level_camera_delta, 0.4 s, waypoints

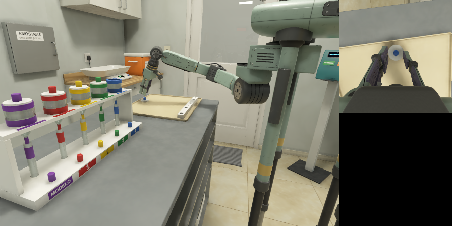R -149 265 1223, -31 94 15, 44 0 90, 38. Base. Camera 343, 1 32 95, 100 -2 0

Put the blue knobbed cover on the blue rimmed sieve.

R500533501500500500500 B500500500
